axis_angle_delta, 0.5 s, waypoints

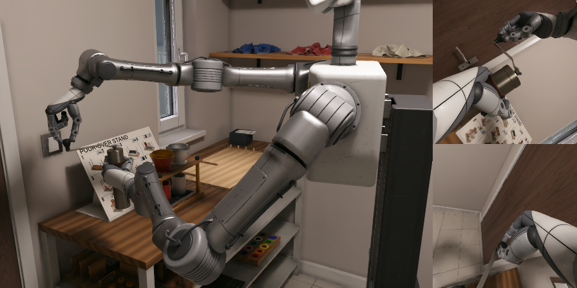R 810 135 1255, -4 -1 -100, 76 65 -4, 6, tips 16 35 134, 17 67 135, 7 48 68, -11 47 60. L 716 1 1162, 33 -92 18, -93 -35 -8, 0, tips 18 -41 121, 22 -45 100, 6 -33 92, -9 -28 81. Base. Camera 35 1105 1564, 30 -91 -27, -95 -31 -1

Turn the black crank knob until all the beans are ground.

right position: -1.5 -17.8 0.0; rotation: 0.14 -0.96 -0.25 1.0; gripper: 0.0; thumb: 0.1 1.8 -0.6; index: 0.2 -1.4 -0.5; middle: 0.0 0.0 0.1; ring: 0.0 -0.1 0.0
left position: 0.0 -0.2 0.1; rotation: 0.84 -0.39 0.37 1.4; thumb: 1.0 -4.5 -2.4; index: -0.2 -0.3 -4.3; middle: 0.0 -1.0 -3.5; ring: 0.1 -1.6 -3.0
base: 0.0 0.0 0.0
